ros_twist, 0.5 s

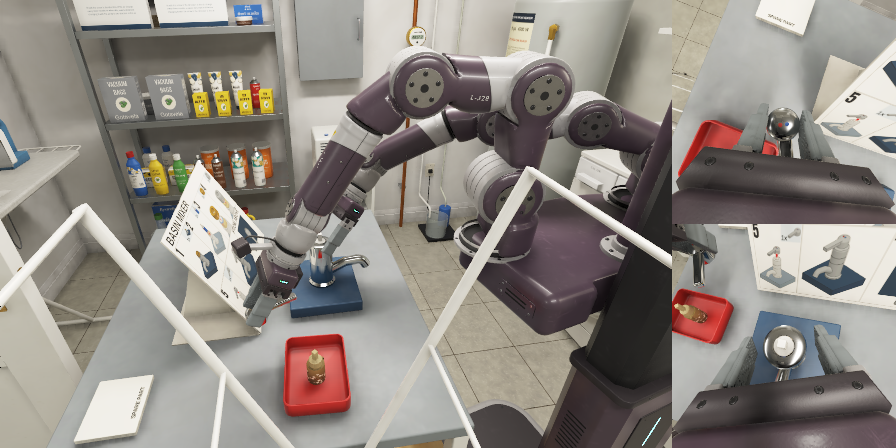R 345 429 150, -10 65 -75, 99 16 0, 76. L 180 617 136, 2 53 -85, 100 -4 0, 41. Base. Camera -393 651 643, 81 -29 -50, -35 -94 -3

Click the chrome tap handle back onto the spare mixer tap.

right_twist: {linear: {x: 0.026, y: -0.163, z: 0.090}, angular: {x: -0.12, y: 0.02, z: -0.31}}
right_gripper: {position: 0.076}
left_twist: {linear: {x: 0.071, y: -0.108, z: 0.050}, angular: {x: 0.00, y: 0.01, z: -0.18}}
left_gripper: {position: 0.031}
cmd_vel: {linear: {x: 0.000, y: 0.000}, angular: {z: 0.000}}
